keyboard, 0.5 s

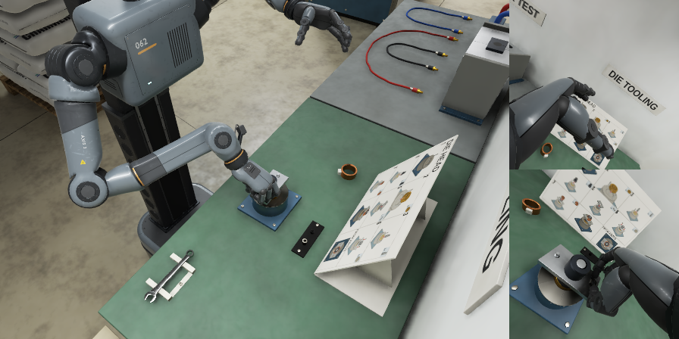R -3 825 613, 1 100 -1, 85 -2 -52, 4, tips 17 32 108, 25 62 109, 6 43 70, -13 40 62. L 158 473 833, 0 27 -96, -100 3 1, 96, tips 17 13 122, 29 -106 123, 6 -107 125, -18 -107 121. Base. Camera 918, -2 76 65, 100 3 0

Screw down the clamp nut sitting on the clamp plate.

R> w1 q2 x4 thumb 4 23 -13 index -2 -19 -12 middle 0 0 -2 ring 0 0 -2
